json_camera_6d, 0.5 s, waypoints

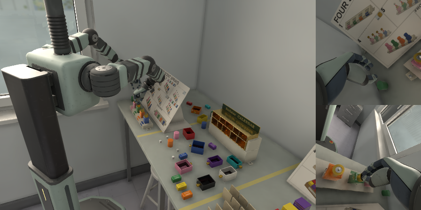R -125 -14 1367, -2 89 46, -100 -6 6, 0, tips 13 35 102, 19 44 104, 5 45 104, -9 35 51. L -159 -126 1508, -2 89 45, -91 18 -39, 22, tips 12 -22 105, 20 -57 106, 5 -57 105, -8 -33 56. Base. Camera 708, 2 -89 -46
{"right": {"position": [-0.125, -0.014, 1.367], "rotation": [-0.078, 0.460, -0.885, -0.997, -0.057, 0.058], "gripper": 0.000, "thumb": [0.013, 0.035, 0.102], "index": [0.019, 0.044, 0.104], "middle": [0.005, 0.045, 0.104], "ring": [-0.009, 0.035, 0.051]}, "left": {"position": [-0.159, -0.126, 1.508], "rotation": [0.424, 0.418, -0.804, -0.906, 0.176, -0.386], "gripper": 0.022, "thumb": [0.012, -0.022, 0.105], "index": [0.020, -0.057, 0.106], "middle": [0.005, -0.057, 0.105], "ring": [-0.008, -0.033, 0.056]}, "base": [0.000, 0.000, 0.000]}

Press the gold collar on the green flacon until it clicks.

{"right": {"position": [-0.123, -0.024, 1.361], "rotation": [-0.080, 0.452, -0.888, -0.997, -0.057, 0.061], "gripper": 0.021, "thumb": [0.013, 0.023, 0.105], "index": [0.020, 0.057, 0.105], "middle": [0.005, 0.056, 0.105], "ring": [-0.009, 0.034, 0.055]}, "left": {"position": [-0.158, -0.125, 1.510], "rotation": [0.424, 0.418, -0.804, -0.906, 0.174, -0.387], "gripper": 0.022, "thumb": [0.012, -0.022, 0.105], "index": [0.020, -0.057, 0.106], "middle": [0.005, -0.057, 0.106], "ring": [-0.008, -0.033, 0.055]}, "base": [0.000, 0.000, 0.000]}
